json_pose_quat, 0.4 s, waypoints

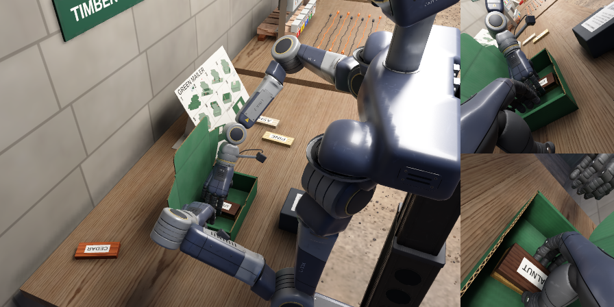R 431 -5 884, 9 1 -100, -7 100 0, 45, tips 14 14 125, 21 75 125, 4 74 126, -13 73 121, -28 70 109. L 385 179 976, 3 -17 -98, -15 97 -17, 63, tips 15 -8 124, 21 -85 125, 4 -86 125, -13 -86 122, -28 -88 110. Base. Camera 50 733 1767, 33 -70 -63, -91 -42 -1
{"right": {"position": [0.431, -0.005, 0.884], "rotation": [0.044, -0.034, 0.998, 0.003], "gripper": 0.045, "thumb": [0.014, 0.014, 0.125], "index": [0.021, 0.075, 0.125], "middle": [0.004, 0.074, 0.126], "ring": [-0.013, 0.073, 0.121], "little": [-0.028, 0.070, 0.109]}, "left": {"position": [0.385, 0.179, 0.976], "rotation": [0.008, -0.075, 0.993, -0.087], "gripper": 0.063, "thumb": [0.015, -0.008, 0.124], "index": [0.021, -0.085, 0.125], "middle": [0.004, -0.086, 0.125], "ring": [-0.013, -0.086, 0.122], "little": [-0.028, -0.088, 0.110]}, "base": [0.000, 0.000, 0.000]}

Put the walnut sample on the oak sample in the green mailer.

{"right": {"thumb": [0.014, 0.013, 0.125], "index": [0.021, 0.076, 0.125], "middle": [0.004, 0.075, 0.126], "ring": [-0.013, 0.075, 0.121], "little": [-0.028, 0.071, 0.109]}, "left": {"position": [0.385, 0.179, 0.977], "index": [0.021, -0.086, 0.125]}}
